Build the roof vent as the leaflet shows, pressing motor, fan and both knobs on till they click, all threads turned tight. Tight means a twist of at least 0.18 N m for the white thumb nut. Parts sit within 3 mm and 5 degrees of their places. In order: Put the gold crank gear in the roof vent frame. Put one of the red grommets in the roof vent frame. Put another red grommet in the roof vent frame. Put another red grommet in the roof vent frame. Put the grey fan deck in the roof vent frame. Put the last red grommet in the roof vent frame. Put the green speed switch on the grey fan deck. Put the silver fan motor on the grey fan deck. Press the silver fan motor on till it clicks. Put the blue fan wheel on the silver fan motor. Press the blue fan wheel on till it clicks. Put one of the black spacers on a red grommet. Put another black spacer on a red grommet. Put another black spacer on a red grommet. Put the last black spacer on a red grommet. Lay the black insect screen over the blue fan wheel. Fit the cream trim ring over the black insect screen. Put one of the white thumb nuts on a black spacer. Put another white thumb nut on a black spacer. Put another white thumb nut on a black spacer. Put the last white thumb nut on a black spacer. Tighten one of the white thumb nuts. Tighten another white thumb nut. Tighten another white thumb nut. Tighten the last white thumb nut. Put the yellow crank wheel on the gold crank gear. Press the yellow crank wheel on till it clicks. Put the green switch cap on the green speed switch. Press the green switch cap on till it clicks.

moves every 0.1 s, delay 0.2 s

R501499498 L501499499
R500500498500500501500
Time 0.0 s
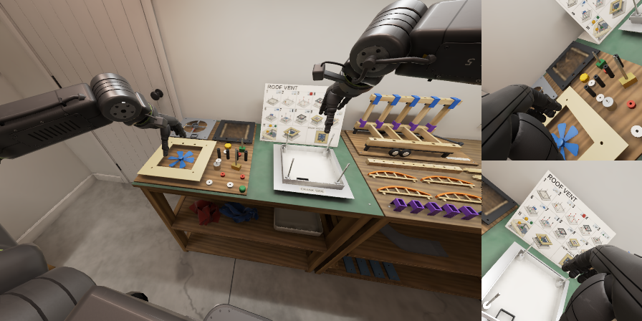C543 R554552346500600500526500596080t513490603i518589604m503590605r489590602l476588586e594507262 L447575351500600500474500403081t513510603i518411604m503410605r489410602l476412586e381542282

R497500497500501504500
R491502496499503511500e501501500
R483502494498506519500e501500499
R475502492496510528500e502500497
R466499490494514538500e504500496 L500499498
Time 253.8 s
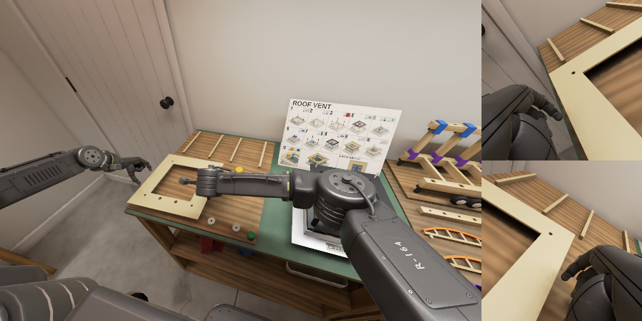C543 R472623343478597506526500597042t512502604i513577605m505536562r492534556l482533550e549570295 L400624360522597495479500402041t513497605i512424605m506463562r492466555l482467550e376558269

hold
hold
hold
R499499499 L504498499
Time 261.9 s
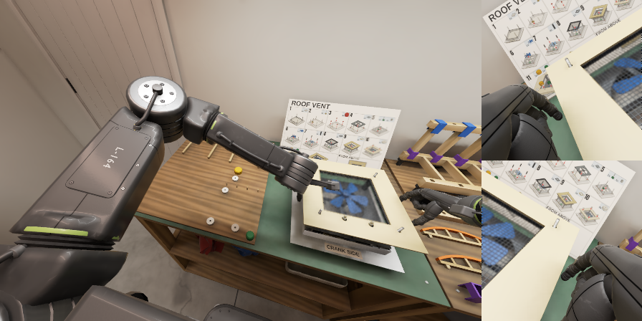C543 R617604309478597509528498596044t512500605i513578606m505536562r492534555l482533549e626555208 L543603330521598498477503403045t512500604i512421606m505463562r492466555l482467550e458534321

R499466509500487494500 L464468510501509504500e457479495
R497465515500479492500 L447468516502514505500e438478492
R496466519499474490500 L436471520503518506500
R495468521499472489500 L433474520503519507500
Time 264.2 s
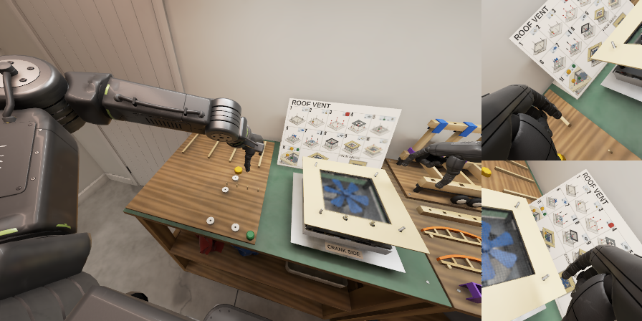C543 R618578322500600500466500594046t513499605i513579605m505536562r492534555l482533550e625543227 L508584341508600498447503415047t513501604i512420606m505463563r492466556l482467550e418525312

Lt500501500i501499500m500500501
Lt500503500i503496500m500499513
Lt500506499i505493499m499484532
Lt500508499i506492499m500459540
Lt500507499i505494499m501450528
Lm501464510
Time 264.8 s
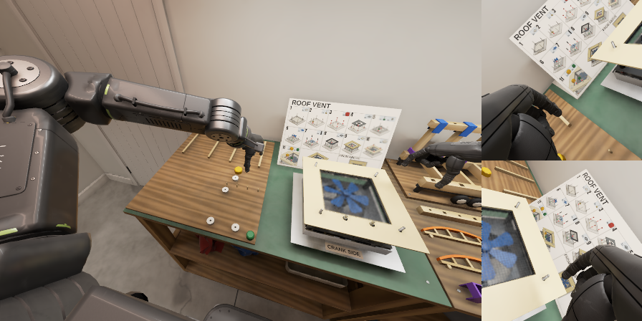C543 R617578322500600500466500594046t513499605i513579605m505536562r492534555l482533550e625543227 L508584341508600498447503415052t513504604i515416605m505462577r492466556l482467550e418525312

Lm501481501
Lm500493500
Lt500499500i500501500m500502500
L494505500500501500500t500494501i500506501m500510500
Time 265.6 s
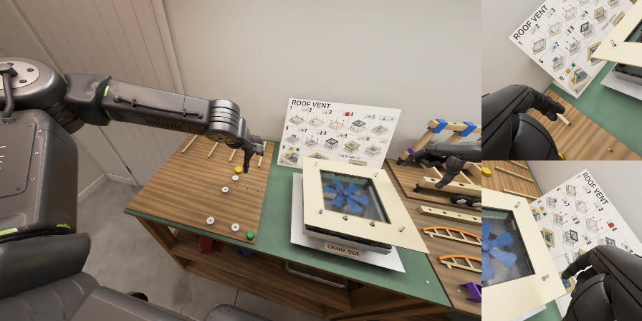C543 R617578322500600500466500594046t513499605i513579605m505536562r492534555l482533550e625543227 L507585341507600498446502416073t513505604i520418607m505420605r492466556l482467550e417526312

L450553512502512504500t500493500i500509500m500505500
L450554512502512504500t500494500i500510500m500505500
L453553511502511504500t500496500i500504500e472533488
L465546508501509503500t500496500i500504500e481529492
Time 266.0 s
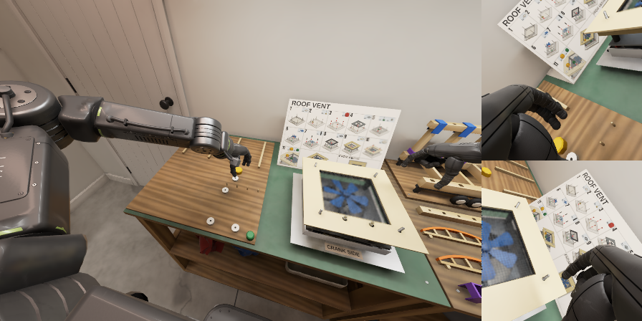C543 R617579322500600500466500594046t513499605i513579605m505536562r492534555l482533550e626543227 L494600345504600499436502423045t513489604i520431606m505433605r492466556l482467550e405537309

L477539505t500496499i500502499m500503499r500500499e490523497
L488527502t500501500i500501500m500501500r500501500
L495515500t500497500i500502500m500502500
Lt500500501i500501500m500499500
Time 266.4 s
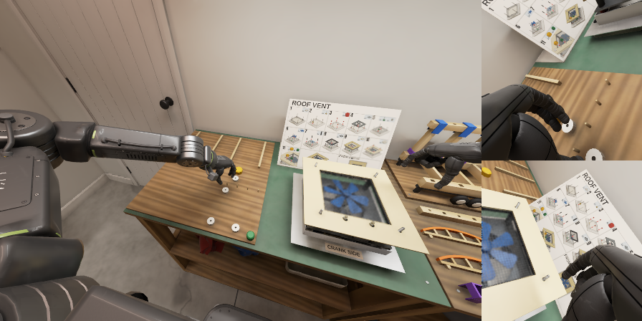C543 R618579322500600500466500594046t513499605i513579605m505536562r492534555l482533550e626543227 L484613347501600500430500429037t513485604i520435606m505436605r492466555l482467550e400544306

hold
R499499499 Lm500499500
hold
L500500499m500501500
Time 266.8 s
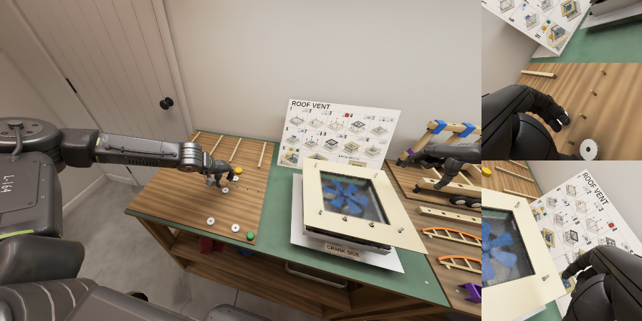C543 R617579322500600500466500594046t513499605i513579605m505536562r492534555l482533550e626543227 L483618348500600500429500429035t513485605i519437605m505436605r492467556l482467550e400546307

L500508500i500501500
L500520500
L500530500
L499534499
L499527499
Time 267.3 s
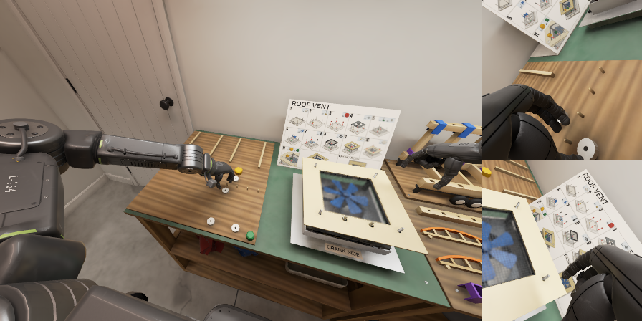C543 R617579322500600500466500594046t513499605i513579605m505536562r492534555l482533550e626543227 L483622348500600500429500429035t513485605i519438605m505437605r492467556l482467550e401548308

L499516499
hold
hold
hold
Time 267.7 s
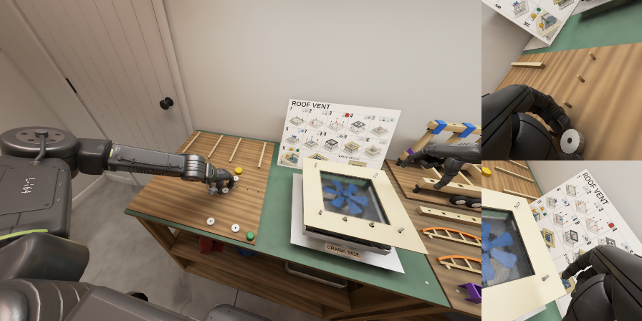C543 R617579322500600500466500594046t513499605i513579605m505536562r492534555l482533550e626543227 L483629348500600500429500429035t513485605i519438605m505437605r492467556l482467550e402552309

L500500499500500501500t500498499
L499501499t500494499i500504500m500504500
hold
L499501499i500505500m500504500
L500501499t500497500i500505500m500504500
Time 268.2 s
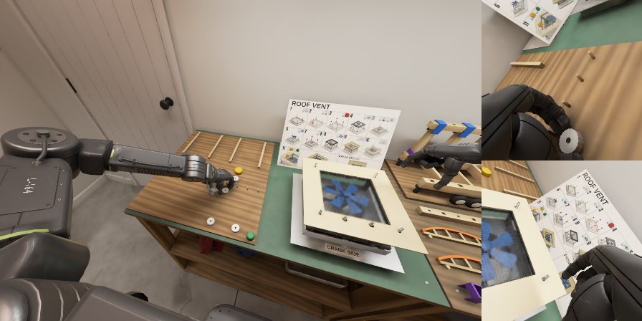C543 R617579322500600500466500594046t513499605i513579605m505536562r492534555l482533550e626543227 L483630348500600500429500429029t513481604i519440605m505439605r492467556l482467550e402552309

L500501499t500497500m500504500
Li500505500m500504500
L499501499501499500500t500502500i501500500m500504500
L499500499i500499500m500502500
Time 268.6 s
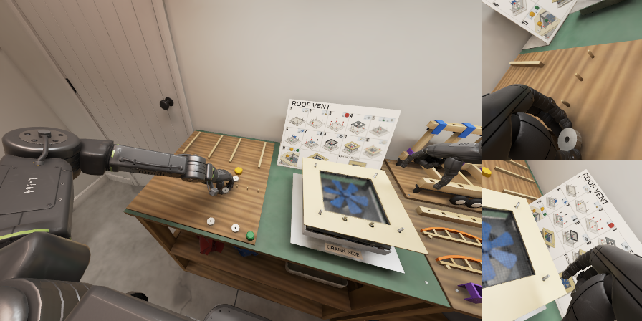C543 R617579322500600500466500594046t513499605i513579605m505536562r492534555l482533550e626543227 L483630348499600500429499429022t513478604i520444605m505444605r492467556l482467550e403552309

L499500499500500500500t500494499i500502499
L499500499500501500500t501487497i499506498m500502498r500500498l501500498
L499498499500502500500t500490498i499505499m500501499
L500492499t500494499m500502499r500500497
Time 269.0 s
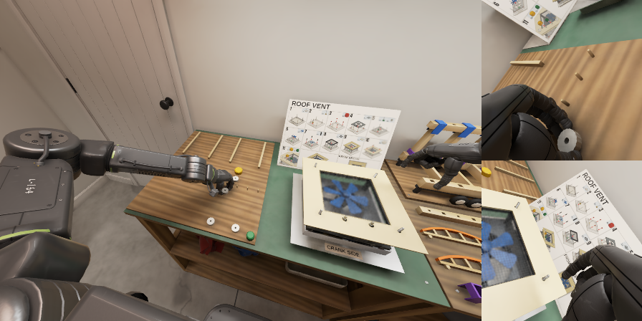C543 R617579322500600500466500594046t513499605i513579605m505536562r492534555l482533550e626543227 L483630348499600500430500429021t513479604i520445605m505445605r492467556l482467550e402553309

L502482498t500493499m500504499l501500498
L509468494t501491498i500505499r500500498e502482500
L519458487r500500498l500500498e508477503
L536456477t501489497i499506498m500505498r500500498l500500498e518477510
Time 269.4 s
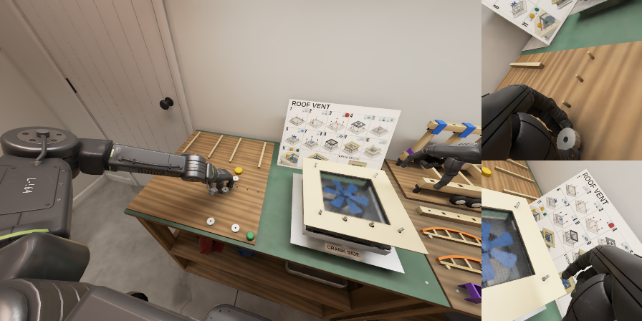C543 R617579322500600500466500594046t513499605i513579605m505536562r492534555l482533550e626543227 L483628348499600500428500430019t513477604i519446605m505445605r492467553l483467547e402550309

L552459468m500506498r500500498e532478518
L563464462t501488497i499507498r500500498l500500498e545480524
L568467459t501486496m500507498r500500498e556481526
L569469458i499508498l500499499e564480524
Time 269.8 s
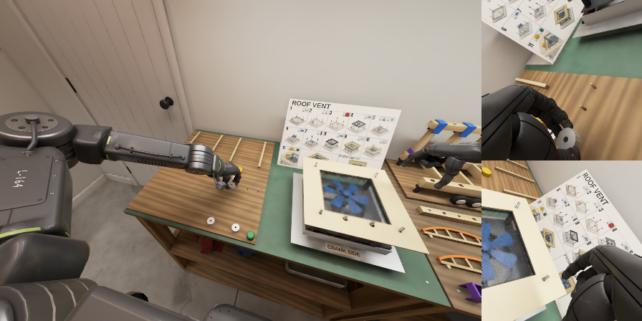C543 R617578322500600500466500594046t513499605i513579605m505536562r492534555l482533550e626543227 L494614341499600500429500430018t513477604i520446605m505445605r492467550l483467545e410543313

L569470457r499499499l500499499
L569470457
L569470457l500499499
L569470457500499499500e576481504
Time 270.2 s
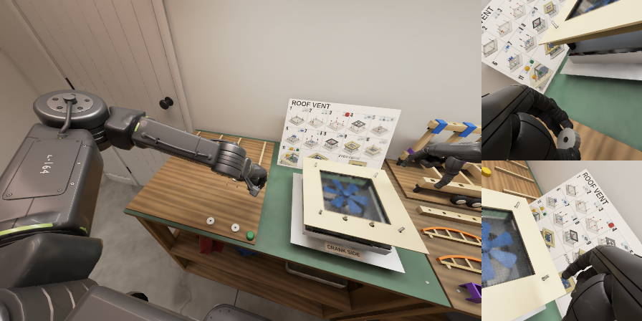C543 R617579322500600500466500594046t513499605i513579605m505536562r492534555l482533550e625543227 L516604329499600500429499430018t513477604i520447605m505446605r492466548l482466544e430537320

L569470457r500499499e577480497
L566472458e573482492
L560476462e566486488
L544490471
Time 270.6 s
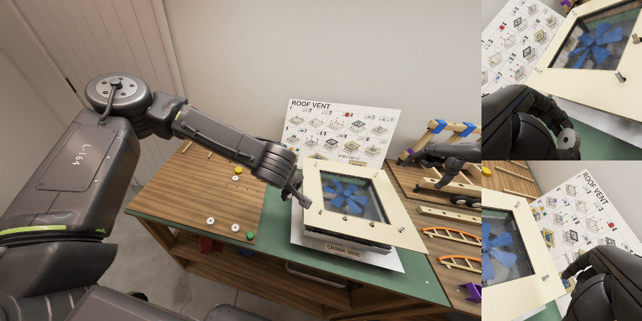C543 R617579322500600500466500594046t513499605i513579605m505536562r492534555l482533550e625543227 L535596317499600500429499429018t513477604i520447605m505446605r491466548l482465543e448532321

L527504481
L513509490
L504507496
hold
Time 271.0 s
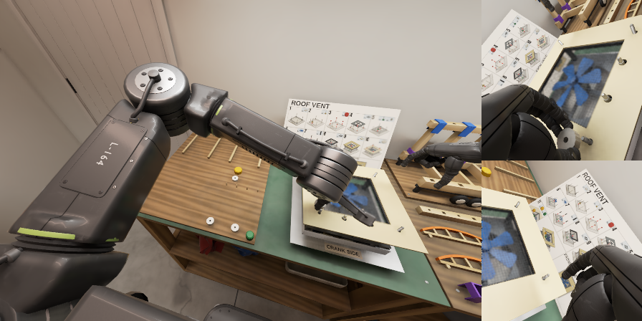C543 R617579322500600500466500594046t513499605i513579605m505536562r492534555l482533550e625543227 L551592307499600500429499429018t513477604i520447605m505446605r492465547l482465543e466530318

L499501499
hold
hold
hold
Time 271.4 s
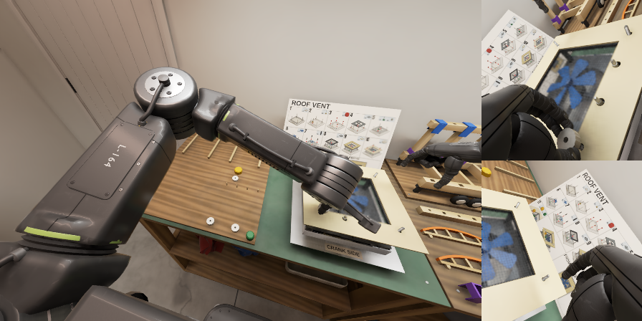C543 R617579322500600500466500594046t513499605i513579605m505536562r492534555l482533550e625543227 L553594307499600500429500429018t513477604i520447605m505446605r492465547l482465543e467530318

L498499500500500501500
L498499500501500501500
L498501500
L498504500501500501500
L498506500t502485496r500499499
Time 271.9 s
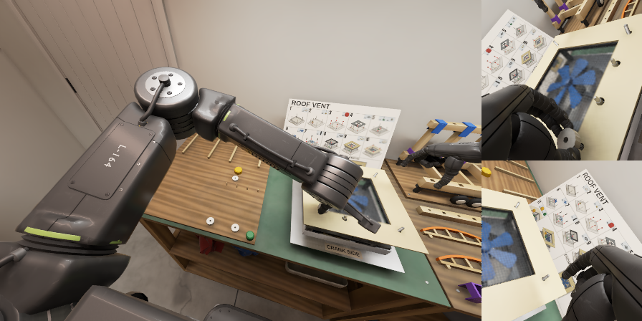C543 R617579322500600500466500594046t513499605i513579605m505536562r492534555l482533550e625543227 L552594307499600501429500429018t513477604i520447605m505446605r492465547l482465543e468530318

L498507500
L498508499
L499507499
L499506499
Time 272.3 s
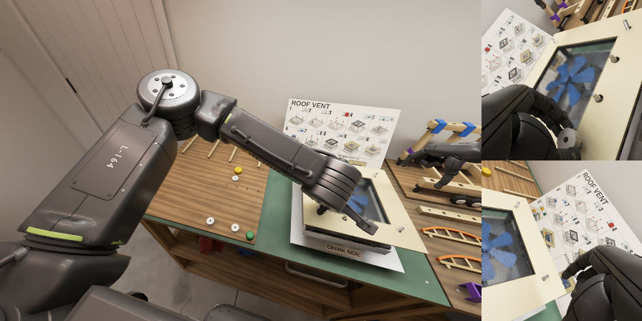C543 R617579322500600500466500594046t513499605i513579605m505536562r492534555l482533550e625543227 L552596307498600501429499429018t513477604i520446605m505446605r492464547l482465543e468531318

hold
hold
hold
Lt501489497i499506498m500506498
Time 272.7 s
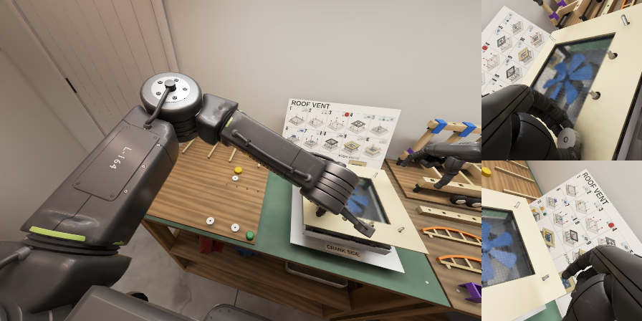C543 R617579322500600500466500594046t513499605i513579605m505536562r492534555l482533550e625543227 L552598307498600501429499429019t513477604i520446605m505445605r492464547l482465543e469532318

L499499499t500496499i500502499m500502499
L499498499t500501500i500499500m500499500
L498496499t500501500i500499500
L497487500t500502500i500498500m500498500
L494479503500501500500t500502500i500498500m500498500
L482478514500503500500t500505500i500493500m500494500r500500501l500500501e474489503
L468485527500506499500t500506500i500493500m500493500r500502503l501502502e455494507
L455498540500508499500r500501505l500501504e440503510
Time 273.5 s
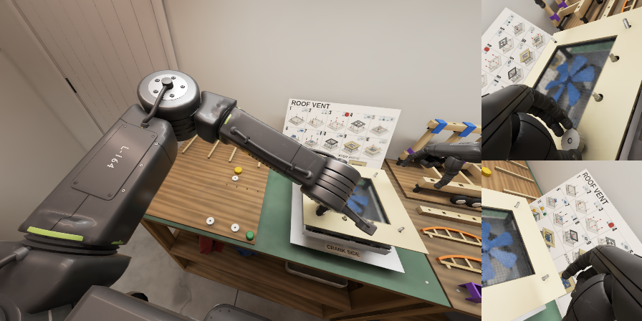C543 R617579322500600500466500594046t513499605i513579605m505536562r492534555l482533550e625543227 L552594308498600501429499430024t513480604i520443605m505443605r492464547l482465543e466530318

L446510548499509499500r500501503l500501503e432513509
L442518551499510500500r500500502e430519506
L441522552499511500500r500499503l500500501e431520501
L441523552500511500500r500500503l500500501
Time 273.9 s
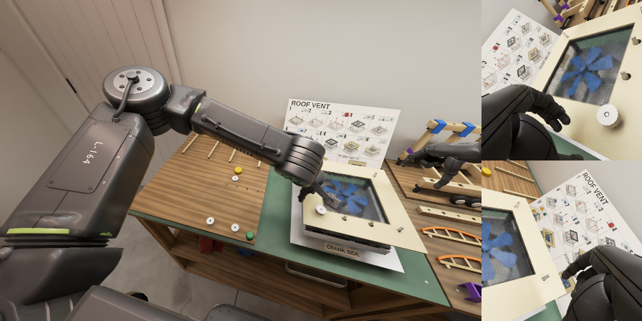C543 R617579322500600500466500594046t513499605i513579605m505536562r492534555l482533550e625543227 L539593320499600501423500436035t513485604i520437605m505436605r492466551l482467546e446532321

L441524552500511499500l500500501
L441524552500510499500r500500502l500500501
L441524553500510499500l500500501
L441523553500510500500r500500501l500500501
